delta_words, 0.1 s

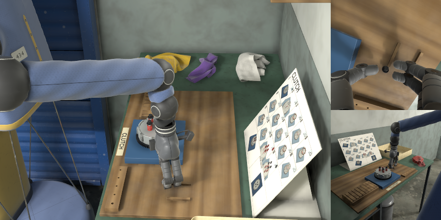R -20 973 1081, 1 100 0, 25 -1 -97, 33, tips 0 -29 158, 15 27 160, -15 27 160. Base. Camera 1805, -2 56 83, 100 3 0

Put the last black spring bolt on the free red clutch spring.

R right 0 ccw 1 tipright 1 close 2t500504500i500498500m500498500 B500500500
